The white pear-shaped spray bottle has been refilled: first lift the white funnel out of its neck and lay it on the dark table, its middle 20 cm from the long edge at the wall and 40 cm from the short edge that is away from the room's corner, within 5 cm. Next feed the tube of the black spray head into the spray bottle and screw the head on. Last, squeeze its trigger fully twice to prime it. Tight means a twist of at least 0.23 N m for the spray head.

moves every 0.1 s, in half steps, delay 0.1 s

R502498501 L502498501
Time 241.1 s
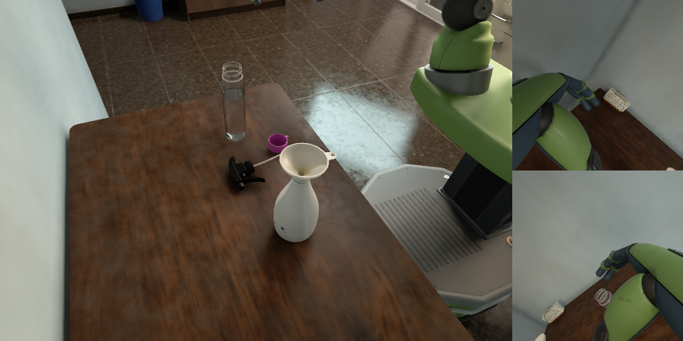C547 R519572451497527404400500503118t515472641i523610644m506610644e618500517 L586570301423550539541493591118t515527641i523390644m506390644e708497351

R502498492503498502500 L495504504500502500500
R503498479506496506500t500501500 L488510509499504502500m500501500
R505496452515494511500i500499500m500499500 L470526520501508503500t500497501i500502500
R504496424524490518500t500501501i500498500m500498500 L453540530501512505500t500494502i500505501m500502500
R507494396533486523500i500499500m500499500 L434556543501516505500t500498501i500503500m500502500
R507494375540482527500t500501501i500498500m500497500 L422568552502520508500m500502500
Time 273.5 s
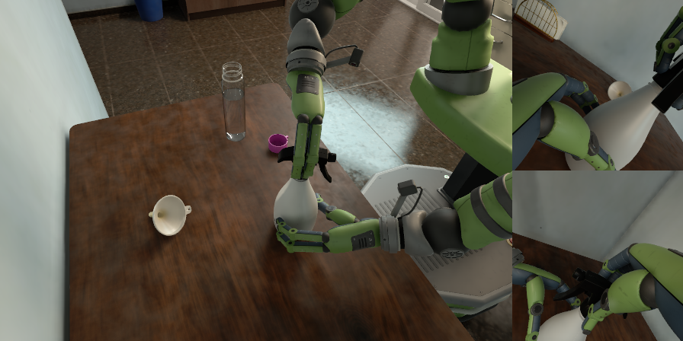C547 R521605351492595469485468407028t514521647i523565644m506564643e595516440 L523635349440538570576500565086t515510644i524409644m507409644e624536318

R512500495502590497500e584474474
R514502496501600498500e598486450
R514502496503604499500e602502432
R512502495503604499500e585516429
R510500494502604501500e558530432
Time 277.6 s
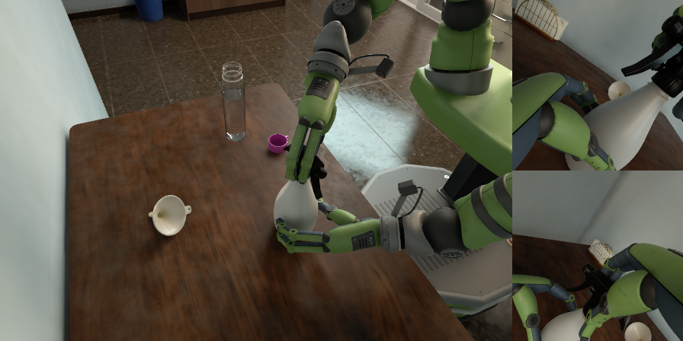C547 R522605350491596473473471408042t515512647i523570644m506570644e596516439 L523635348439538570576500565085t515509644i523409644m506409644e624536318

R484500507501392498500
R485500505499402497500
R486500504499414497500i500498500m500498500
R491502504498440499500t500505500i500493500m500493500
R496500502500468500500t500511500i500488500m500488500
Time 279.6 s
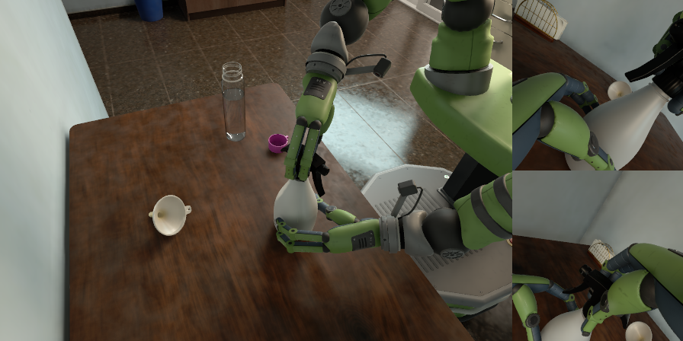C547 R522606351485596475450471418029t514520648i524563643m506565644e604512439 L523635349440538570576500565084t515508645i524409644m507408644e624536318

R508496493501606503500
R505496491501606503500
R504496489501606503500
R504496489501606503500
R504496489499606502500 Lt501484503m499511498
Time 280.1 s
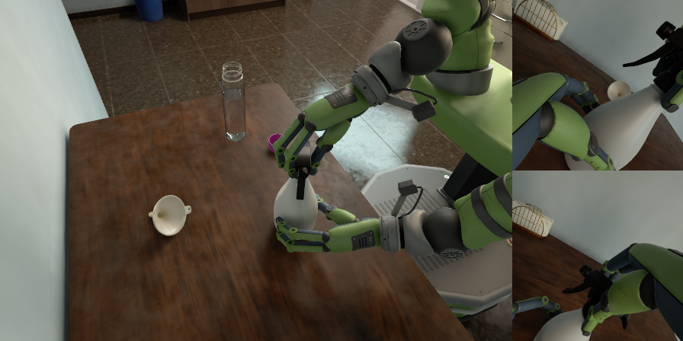C547 R522606350472596496405472487029t514520647i523562644m506565645e620520420 L523635349440537570576500565084t514508645i524409644m507408644e624536318

R502498492500598500500
R503498495500584500500t502512500i498491497m499492497
R503498499502558501500t502510500i499492497m499493497
R504498500502530501500t502509500i499493498
Rt502511500m500494497 Lt503483504i498512499
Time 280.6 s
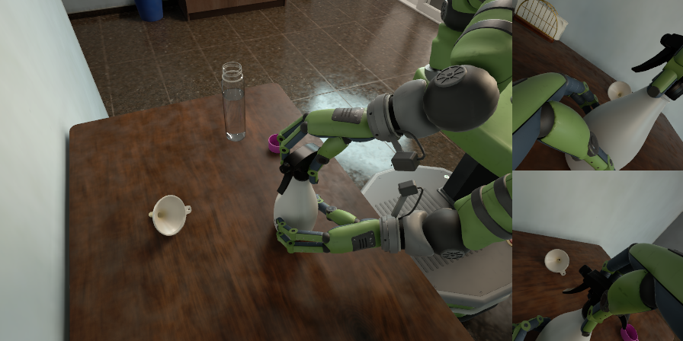C547 R522606349475596513415471545030t515519647i524562644m506564644e616538405 L523635348439537570576501565085t514509644i524409644m507409644e624536318

R502496504t501513500i498491497
Rt501515500i498490496m500493497
hold
Rt500507501i499495499m500496499
Rt500499500i500500501m500500501
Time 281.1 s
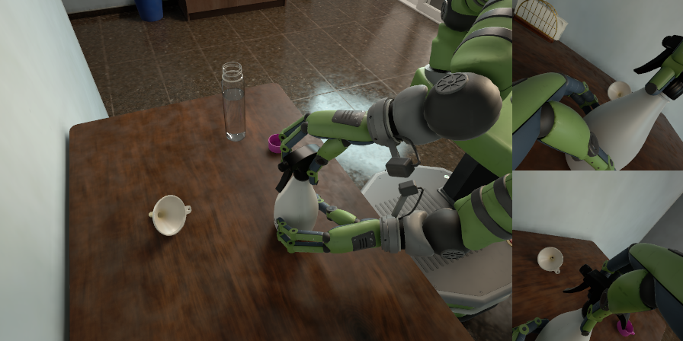C547 R522606349475596514416471547029t516519647i523563644m506564644e615538405 L523635348439537570576501565084t515508645i524409644m507409644e624536318

Rt500498500i500501500m500501500
Ri500501499m500501499
R502498504t500498500i500501499m500502499
Rt500496500i500502500m500503500
Rt500495500i499505500m500504500
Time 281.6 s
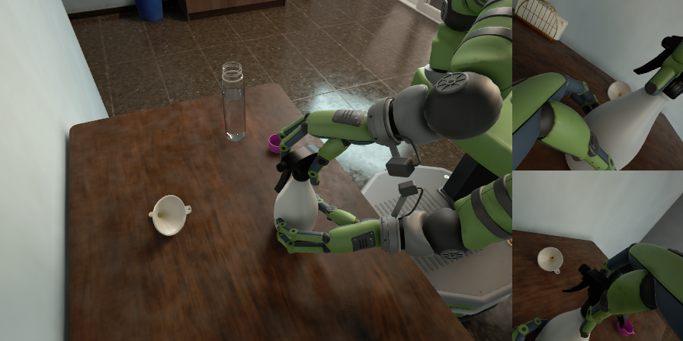C547 R522606349475596514416471547035t516517647i524566644m506567644e615538405 L523635348439537570576501565084t515508645i523409644m506409644e624536318

Rt499496499i499505499m500502499
Ri499504499
Ri500500499
R501496505500486500500i500499500
R502496508500462500500i500498500
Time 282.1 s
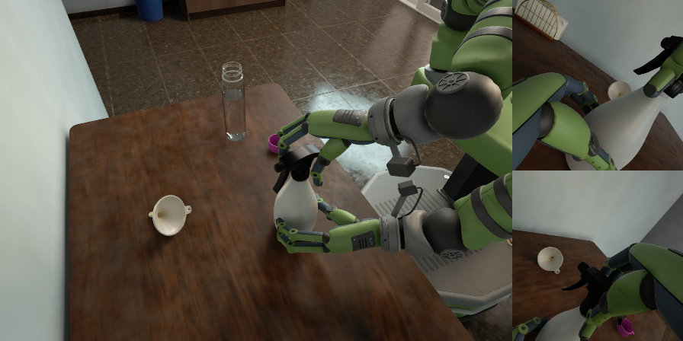C547 R522606349475596514416471546043t515512646i523571643m506570644e616537406 L523635348439538570576500565084t516508645i523409644m506409644e624536318

R503494511500432500500 L501498503500500500500t499483503
R502496513500410500500
R504496514500396500500
R503498515500390500500
R503500515498386499500
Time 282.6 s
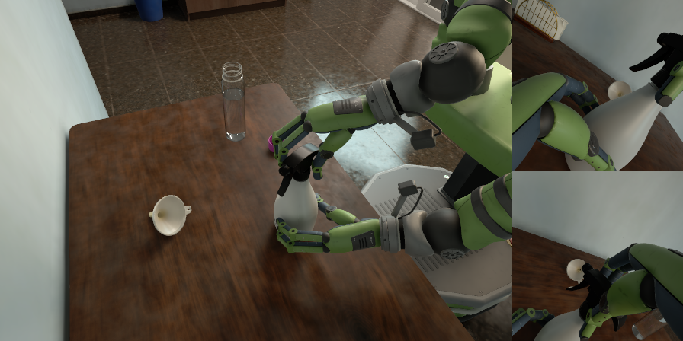C547 R522605350470596499405470493042t515512646i523570644m506570644e621518421 L523635348439537570576500565085t515509645i523409644m506409644e624536318

R501502514499386497500
R498502515499384497500e426474573
R492498514498384499500e397492570
R490498513498382499500e386516554
R487498511498380499500
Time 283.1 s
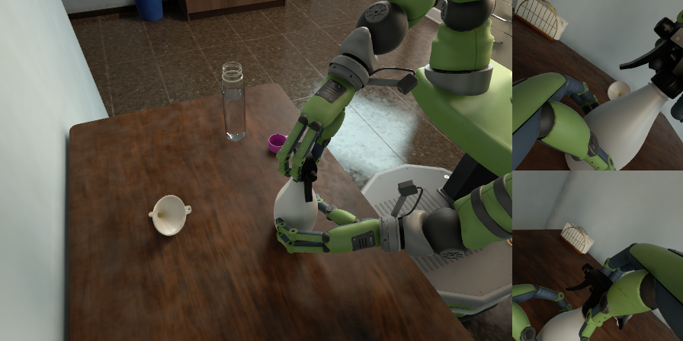C547 R522606350482596477444471422042t515512646i523570644m506570644e607512436 L523635348439537570576500565085t515509645i523409644m506409644e624536318

R487500511501380498500
R485500510501386498500
R484500507501392498500
R486500504501404498500 L502498501
R487502502501418498500t500502500i500498500m500498500
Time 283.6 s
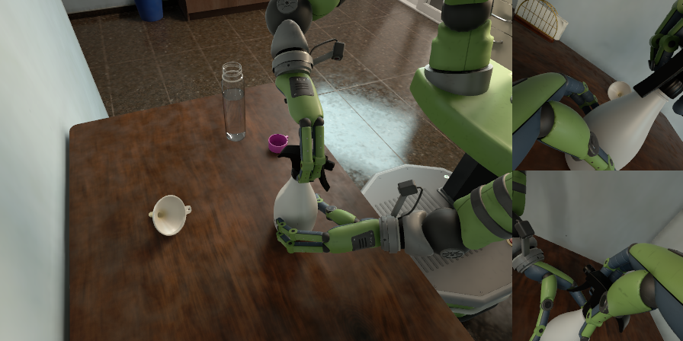C547 R521605351504596471516471406042t515512646i523570644m506570644e587525436 L523635348439537570576500565085t515509645i523409644m506409644e624536318

R494502503499446497500t500508500i500493500m500493500
Rt500512500i500489500m500488500
R500498504t500501500i500501500m500501500
Rt500504501i499499499m500501499
Rt500511501i499494497m500498497
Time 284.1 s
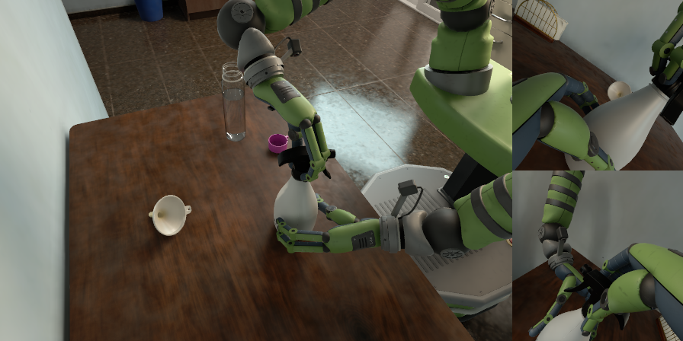C547 R520606351516596475550470419033t515518647i523566644m506567644e574542433 L523635348439537570576501565085t515509645i523409644m506409644e625536318

R501498503500502500500t500510501i499493498
R503498502499518502500t500510500i499491498m500494499
R505498503499540502500
R510498503499566502500
R511498504500586500500i499493498
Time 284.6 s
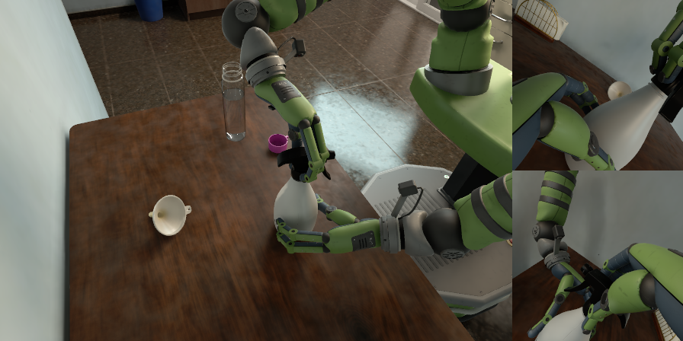C547 R520606351512595473538470412029t514521647i523565644m506566644e580532435 L523635348439537570576500565085t515509645i523409644m506409644e625536318

R514498504500598500500t502511500i499493498
R512498503502602501500t502513500i499492497m500494498
R513498501502604501500t502515500i499491497
R512498500501606503500t502516500i499490497m500493498e600448491
R512498500499606502500t502517500i499489497m500492498e602468467
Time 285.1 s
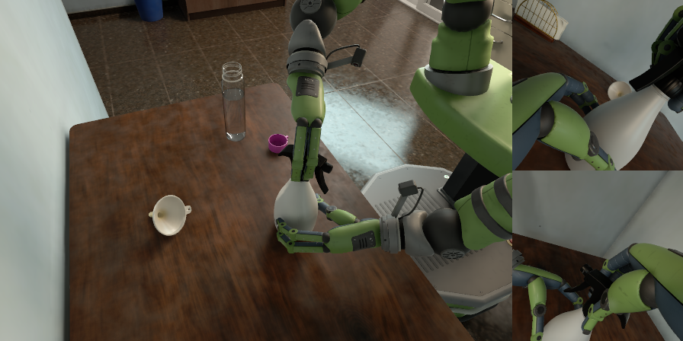C547 R521606351493596472476471408029t515521647i523564643m506566644e598516438 L523635348440537570576500565085t515509645i523409644m506409644e625536318

R513498498502606501500e609490438
R510498494502606501500e601510424
R508498491501606503500
R505498491501606503500
R505498491501606503500
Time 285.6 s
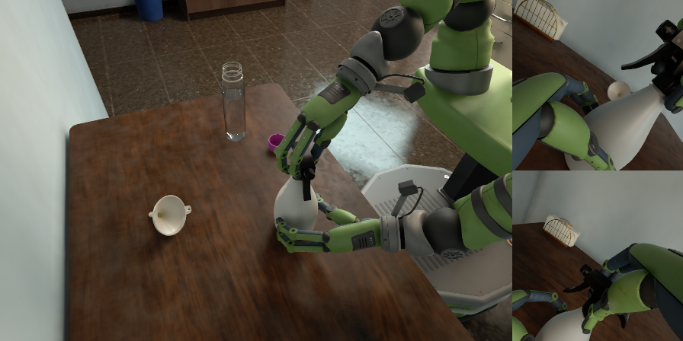C547 R522606351474596488413471460028t515522647i524564643m506566644e621515425 L523635349440537570576500565085t515509645i523409644m506409644e624536318

R503498490501606503500
R503498490499606502500t502512500i498492498m500493498
R502498492500594500500t502511500i498493498m500494498
R500498496500580500500
R503498499502552501500 L501500503
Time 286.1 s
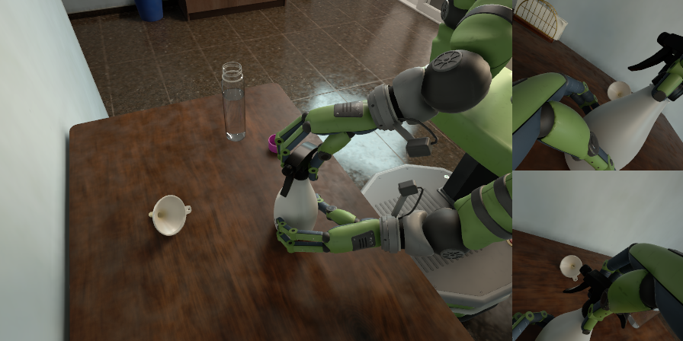C547 R522606349472596507408471526029t515521647i523564644m506565644e621529410 L523635348439537570576501565085t515509645i523409644m506409644e624536318

R503498502502526501500
Rt501513500
Rt501515500i499491497
Rt501517500i498490497m500493497
R500498504500500500500t501518500i498489497
